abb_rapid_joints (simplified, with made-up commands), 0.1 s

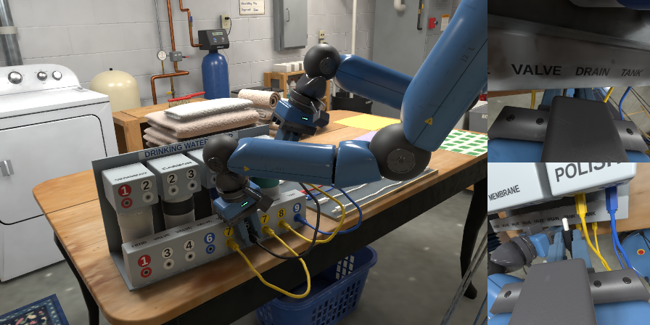R joints -51 34 78 -6 -88 68, 497 260 205, 34 25 -91, -26 -90 -34, 14. L joints 26 19 74 16 -101 -39, 508 353 43, 0 -31 -95, -26 -92 30, 22. Torso joints 698. Base. Camera -11 909 485, 65 -68 -33, -74 -67 -5
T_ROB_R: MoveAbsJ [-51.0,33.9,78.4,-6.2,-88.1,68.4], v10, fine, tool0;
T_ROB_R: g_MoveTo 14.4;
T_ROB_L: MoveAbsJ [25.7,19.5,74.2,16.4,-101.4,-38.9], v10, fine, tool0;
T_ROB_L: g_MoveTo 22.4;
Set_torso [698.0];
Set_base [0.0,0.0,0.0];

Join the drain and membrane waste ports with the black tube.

T_ROB_R: MoveAbsJ [-49.9,36.6,72.0,-2.9,-85.4,67.6], v300, fine, tool0;
T_ROB_R: g_MoveTo 0.3;
T_ROB_L: MoveAbsJ [27.5,18.4,80.9,17.7,-104.4,-39.1], v300, fine, tool0;
